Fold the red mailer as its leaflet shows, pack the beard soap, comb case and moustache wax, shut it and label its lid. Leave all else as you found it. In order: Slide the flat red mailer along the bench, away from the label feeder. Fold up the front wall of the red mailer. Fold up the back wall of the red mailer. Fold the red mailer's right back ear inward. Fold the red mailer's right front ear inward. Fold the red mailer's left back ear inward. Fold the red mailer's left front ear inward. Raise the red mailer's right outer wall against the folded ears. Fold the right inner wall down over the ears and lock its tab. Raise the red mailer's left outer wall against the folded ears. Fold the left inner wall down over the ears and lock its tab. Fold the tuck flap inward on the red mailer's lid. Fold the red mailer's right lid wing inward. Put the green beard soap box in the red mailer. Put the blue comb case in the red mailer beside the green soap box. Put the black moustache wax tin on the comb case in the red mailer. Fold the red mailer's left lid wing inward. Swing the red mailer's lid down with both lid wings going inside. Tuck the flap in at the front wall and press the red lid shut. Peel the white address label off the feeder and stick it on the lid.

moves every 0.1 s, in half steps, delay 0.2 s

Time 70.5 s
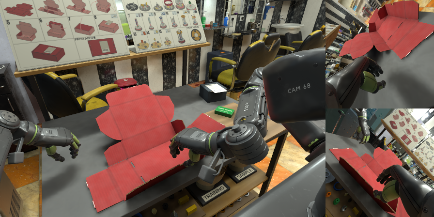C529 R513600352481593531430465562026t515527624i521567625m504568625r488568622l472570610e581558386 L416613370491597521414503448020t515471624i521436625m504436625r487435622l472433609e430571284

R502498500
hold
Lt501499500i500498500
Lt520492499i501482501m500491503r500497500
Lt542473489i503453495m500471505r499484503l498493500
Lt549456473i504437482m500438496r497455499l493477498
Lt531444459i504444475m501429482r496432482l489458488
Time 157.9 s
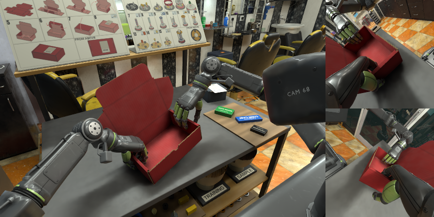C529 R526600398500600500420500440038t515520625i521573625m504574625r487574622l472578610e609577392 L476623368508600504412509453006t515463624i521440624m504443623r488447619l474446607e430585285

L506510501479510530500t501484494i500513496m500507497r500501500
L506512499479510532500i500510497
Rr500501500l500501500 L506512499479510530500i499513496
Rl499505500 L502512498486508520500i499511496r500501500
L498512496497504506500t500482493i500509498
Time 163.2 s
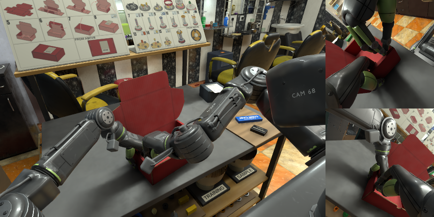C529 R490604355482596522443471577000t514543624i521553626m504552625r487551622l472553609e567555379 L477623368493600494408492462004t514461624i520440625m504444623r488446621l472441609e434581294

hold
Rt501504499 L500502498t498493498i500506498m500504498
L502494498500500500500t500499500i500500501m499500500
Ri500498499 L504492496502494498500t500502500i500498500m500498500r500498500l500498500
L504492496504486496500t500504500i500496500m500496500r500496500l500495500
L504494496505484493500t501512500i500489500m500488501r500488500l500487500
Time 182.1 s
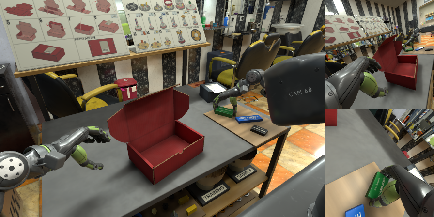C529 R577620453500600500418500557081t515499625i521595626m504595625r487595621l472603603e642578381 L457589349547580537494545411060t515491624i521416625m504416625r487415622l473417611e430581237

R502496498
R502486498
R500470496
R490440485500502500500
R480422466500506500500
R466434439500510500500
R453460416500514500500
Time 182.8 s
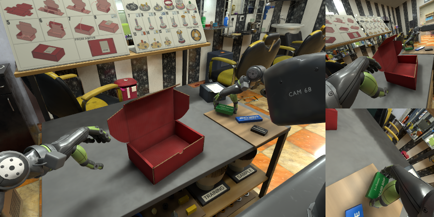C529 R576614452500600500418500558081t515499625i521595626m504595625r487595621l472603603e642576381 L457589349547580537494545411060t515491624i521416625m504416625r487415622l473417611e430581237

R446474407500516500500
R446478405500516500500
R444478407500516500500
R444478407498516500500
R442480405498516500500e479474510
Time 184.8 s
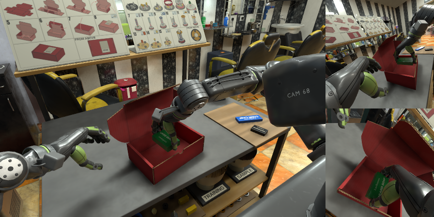C529 R498600374501600500437501578081t515499625i521595626m504595625r487595621l472603603e585553385 L457589349547580537494545411060t515491624i521416625m504416625r487415622l473417611e430581237

hold
hold
hold
R502498500
hold
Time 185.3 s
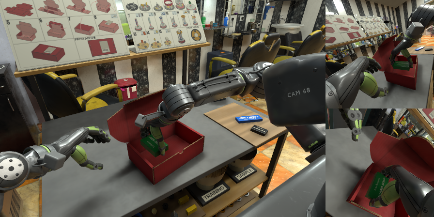C529 R491601370500600500437500578081t515499625i521595626m504595625r487595621l472603603e578553383 L457589349547580537494545411060t515491624i521416625m504416625r487415622l473417611e430581237

R504498502
hold
hold
Rt498512501i499493501r501497500
hold
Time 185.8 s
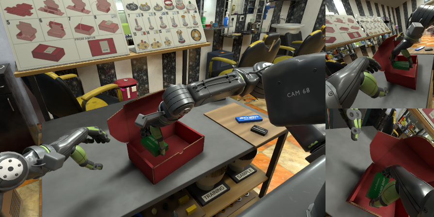C529 R491601371500600500437500578081t515499625i521595626m504595625r487595621l472603603e578553383 L457589349547580537494545411060t515491624i521416625m504416625r487415622l473417611e430581237

R500508504
R493528513
R491544515
R497552508
R502554500
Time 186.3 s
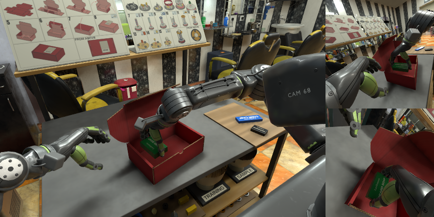C529 R490605372500600500437500578081t514499625i521594626m504595625r488595621l472603603e577555384 L457589348547580537494545411060t515491624i521416625m504416625r487415622l473417611e430581237

R504554498
R502546498t500512501i500494500e492520503
R502534500e494512501
R504518500
R504506498
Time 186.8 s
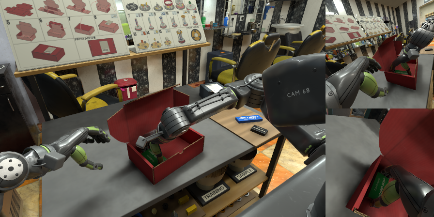C529 R490620373500600500437500578081t514499625i521594626m504595625r488595621l472603603e576562386 L457589349547580537494545411060t515491624i521416625m504416625r487415622l473417611e430581237

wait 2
R502498500
Rt500506500i500497500m500498500r500498500
R502494500t499500500i500501500m500500501r500501500
R502492500t500498500i500502500m500502500r500502500l500501499
R502490500t500496500i500504500m500504500r500504500
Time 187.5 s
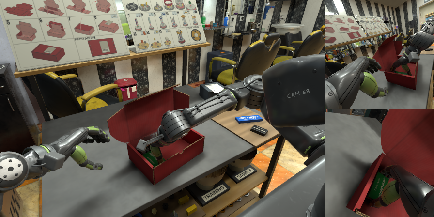C529 R490621373500600500437500578081t514499625i521594625m504595625r488595621l472603603e576564386 L457589348547580537494545411060t515491624i521416625m504416625r487415622l473417611e430581237

R502482500t501496500i500503501m500506500r500507500
R502472500t501496500i500503501m500505500r500505500l500500501
R504448498i500503500l500497502
R507414493
R526406497l500498501e525450491
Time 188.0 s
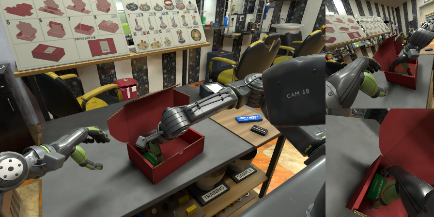C529 R490619373500600500437500578091t514493624i521599626m504600626r487601621l472604602e576562386 L457589349547580537494545411060t515491624i521416625m504416625r487415622l473417611e430581237

R553424511
R579452524
R596480534l499502499
R603494540
R605498539e611514505
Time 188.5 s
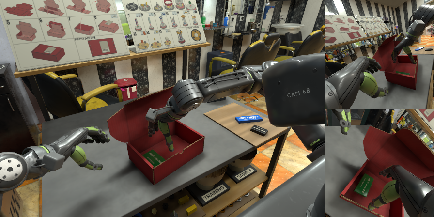C529 R497599374500600500437500578093t515492624i521598627m504602625r487602621l473599605e587553386 L457589348547580537494545411060t515491624i521416625m504416625r487415622l473417611e430581237

R601498542e610514497
R599498548e608524491
R594500555e601526484
R591500563 L502498500
R591498567
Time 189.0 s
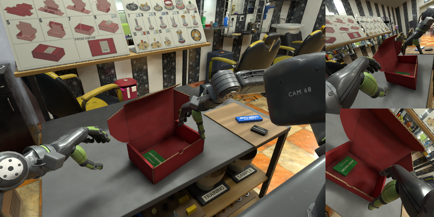C529 R524598386500600500437500578093t515492624i521598627m504602625r487602621l472600605e617558387 L457589348547580537494545411060t515491624i521416625m504416625r487415622l473417611e430581237

R589498565500502500500
R591500561500510500500
R594504557500522500500
R596504552500532500500
R595504548500536498500e547512467
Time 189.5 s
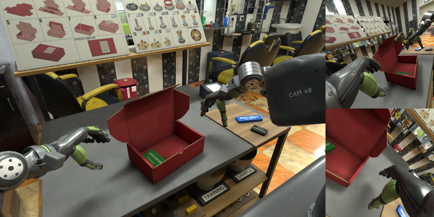C529 R551598406500600500439500580093t515492624i521598627m504602625r487602621l472600605e641567380 L457589349547580537494545411060t515491624i521416625m504416625r487415622l473417611e430581237

R595506548500538498500e543512467
R595506548502538500500e535516470
R593508549502538500500e531518473
R593506549500538498500e526516477
R572504537500530498500e518506482
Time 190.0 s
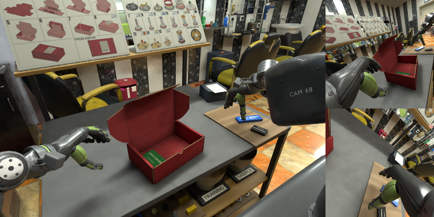C529 R577600420500600500469500595093t515492624i521598627m504602625r487602621l472600605e655572371 L457589349547580537494545411060t515491624i521416625m504416625r487415622l473417611e430581237

R536502516e509504491
Re502500498
R498498498500500500500
hold
hold
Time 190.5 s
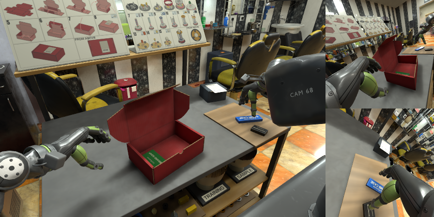C529 R592602428500600500489500599093t515492624i521598627m504602625r487602621l472600605e659574367 L457589349547580537494545411060t515491624i521416625m504416625r487415622l473417611e430581237

hold
hold
hold
R498498498
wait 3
R509502505t500512500i500494499m500489500r500488500l500490504
R515508511r500487500l500489504
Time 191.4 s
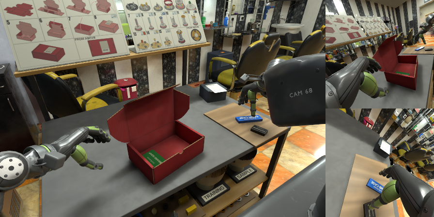C529 R591601428500600500489500599093t515492624i521598627m504602625r487602621l472600605e659574367 L457589349547580537494545411060t515491624i521416625m504416625r487415622l473417611e430581237

R520512514t500511500i500494499m500489500r500488500l500488503
R518512514t500509500i500493499m500488500r500489500l500496500
R518510514t500504500i500490500m500494500r500495500l499500499
R517510512t500504500m500495500r500495500l499502498
R515510511t500503500i500496500m500497500r500498500
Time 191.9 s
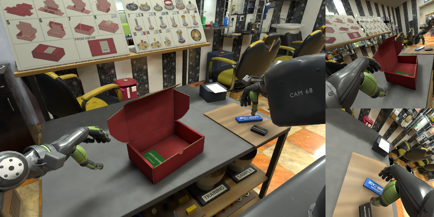C529 R595604432500600500489500599065t515507625i521588626m504586626r488585621l474583611e660575366 L457589349547580537494545411060t515491624i521416625m504416625r487415622l473417611e430581237

R515512511i500498500
R515516511t500503500l500500499
R511518509i500498500l500499500
R509520505i500500499
R506520503t500503500i500498500m500498500
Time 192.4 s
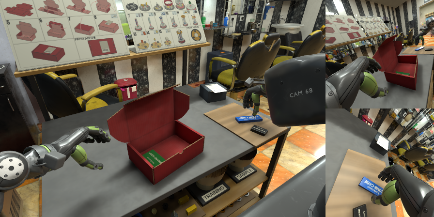C529 R599608435500600500489500599056t515511625i521582626m504582626r488582621l473585609e661576365 L457589349547580537494545411060t515491624i521416625m504416625r487415622l473417611e430581237

R502522502t500501500i500501500m500500499
R500522500
R500522498i500501500m500501500
R500522498
R500524498
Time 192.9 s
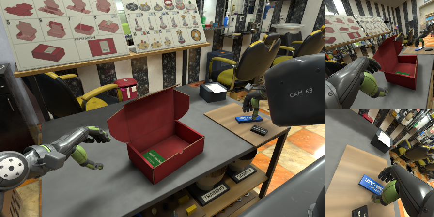C529 R600614436500600500489500599053t515513625i521581626m504581625r488582621l473584609e662578364 L457589349547580537494545411060t515491624i521416625m504416625r487415622l473417611e430581237

R502524500
R500514500
hold
hold
R500498498t500505500i500495500m500495500r500495500l500494500
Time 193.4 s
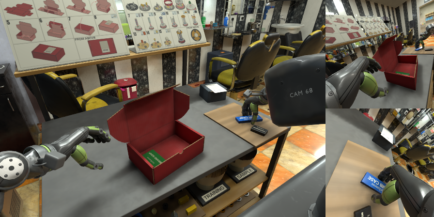C529 R600620436500600500489500599054t515513625i521581626m504582625r488582621l473584609e663579364 L457589349547580537494545411060t515491624i521416625m504416625r487415622l473417611e430581237

hold
Ri500495500m500495500r500495500l500494500
Rt500504500i500495500m500495500r500495500l500494500
Rt500504500i500494500m500495500r500495500l500494500
Rt500504500i500494500m500495500r500495500l500495500
Rt500505500i500494500m500495500r500495500l500495500
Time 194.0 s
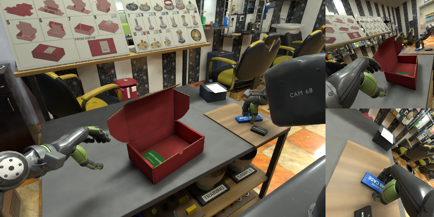C529 R600620436500600500489500599043t515518625i521576626m504576625r488576622l473577609e663579364 L457589349547580537494545411060t515491624i521416625m504416625r487415622l473417611e430581237

Rt500505500i500494500m500495500r500495500l500495500
Rt500500499i500499500m500498500r500495500l500495500
Rt500506498i500497499r500494500
Rt500512497i500495498m500499499r500499500
Rt500517497i500493498m500498499r500499500
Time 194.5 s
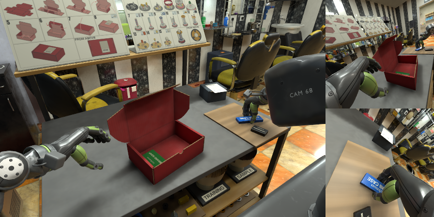C529 R600620436500600500489500599035t516519625i521570626m504570626r488569622l473568609e663579364 L457589349547580537494545411060t515491624i521416625m504416625r487415622l473417611e430581237

Rr500498499
Rt500514498m500497499
Ri500492498
Rt499513497
hold
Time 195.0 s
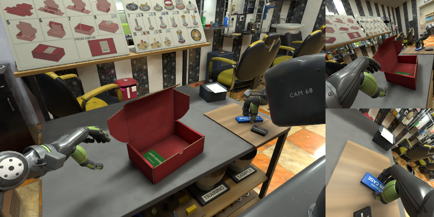C529 R600620436500600500489500599033t516522625i521570625m504570625r487569622l473567609e663579364 L457589349547580537494545411060t515491624i521416625m504416625r487415622l473417611e430581237

hold
R500496500
R500486500
R498472498
R485446491500496500500
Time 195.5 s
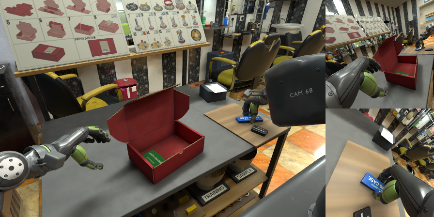C529 R600620436500600500489500599033t516522624i521570625m504570625r487569622l473567609e663579364 L457589349547580537494545411060t515491624i521416625m504416625r487415622l473417611e430581237

R468426483500490500500
R445438470500482500500
R423462458500476500500
R413478453500472500500e474480525
R411482453500472500500e474478525
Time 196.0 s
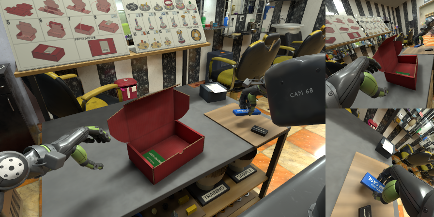C529 R593607432500600500481500598033t515522624i521570625m504570625r487568622l473567609e660576366 L457589349547580537494545411060t515491624i521416625m504416625r487415622l473417611e430581237

R411480453500472500500e467480530
R412482451500472500500e463480530
R410482451500472500500
R413482453500472502500
R412484451498474502500
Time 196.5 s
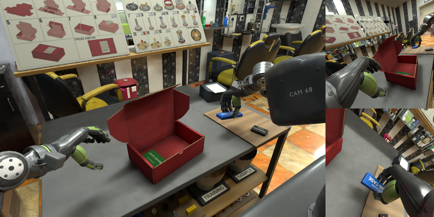C529 R567601417501600500454500589033t514522624i521570625m504570625r487567621l473567609e651571374 L457589349547580537494545411060t515491624i521416625m504416625r487415622l473417611e430581237

R414484449498478500500
R416488444500486500500t502513498e439468528
R417494440500492502500
R419496438
R419498440
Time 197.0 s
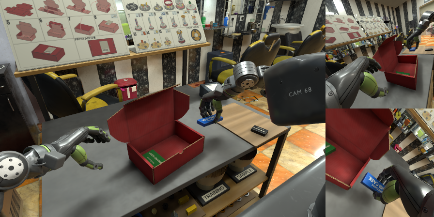C529 R543598403501600500438500578033t515522624i521570625m504570625r487567621l473567609e636564382 L457589349547580537494545411060t515491624i521416625m504416625r487415622l473417611e430581237

R418502446
R413506455e405474514
R408510467
R411514479
R447510489
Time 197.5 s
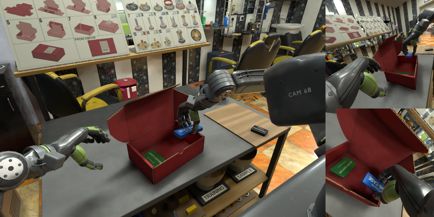C529 R520599388500600500437500578033t515522625i521570625m504570625r487566621l473567609e613557388 L457589349547580537494545411060t515491624i521416625m504416625r487415622l473417611e430581237

R485502495
hold
hold
hold
hold
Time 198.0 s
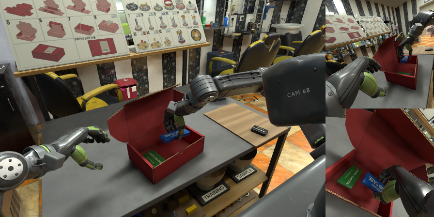C529 R510601385500600500437500578033t515522625i521570625m504570625r487566621l473567609e600557388 L457589349547580537494545411060t515491624i521416625m504416625r487415622l473417611e430581237

hold
R504498502
hold
hold
hold
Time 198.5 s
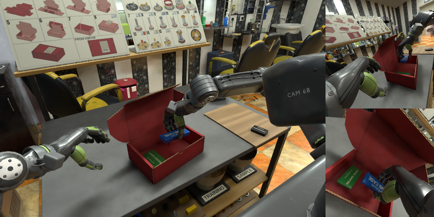C529 R510601386500600500437500578033t515522625i521570625m504570625r487566621l473567609e600557388 L457589349547580537494545411060t515491624i521416625m504416625r487415622l473417611e430581237

R495518509
R490538517t503513497i499492499r500499500
R491552513
R498554504502500500500
R504554498e494520505
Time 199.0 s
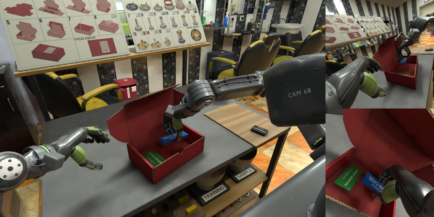C529 R509605388500600500437500578033t515522625i521570625m504570625r487566621l473567609e599559389 L457589348547580537494545411060t515491624i521416625m504416625r487415622l473417611e430581237

R504554498t500512498
R504542500
R502528500
R504514500
hold
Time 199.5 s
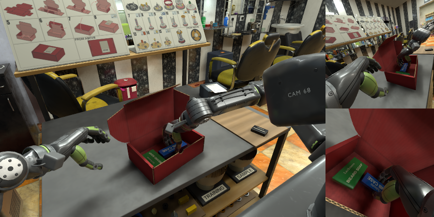C529 R508620388500600501437499577033t517522625i521570626m504570625r487565620l473567609e598566391 L457589348547580537494545411060t515491624i521416625m504416625r487415622l473417611e430581237

Rt499514497r500502501
hold
Rt499510498i500494499
R504508500t500503500i500498500m500499500r500500501
R504504500t500499500i500501500m500501500r500501500l500501500
R504502500t500497500i500503500m500503500r500503500l500504500
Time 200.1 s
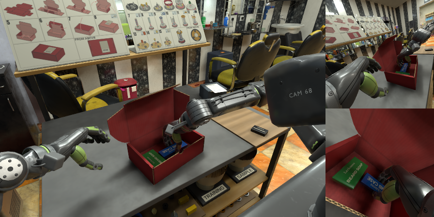C529 R508620388500600502437499578033t516522625i521570626m504569625r487565620l473567609e598566391 L457589348547580537494545411060t515491624i521416625m504416625r487415622l473417611e430581237

R504496500t500495500i500505500m500506500r500506501l500506500
R504482500t499486499i500516499m500515500r500519502l500517500
R504462500t499489499i500513499m500512500r500520502
R506432495t499493499i500508499r500514501
R511410491r500505500e511450487
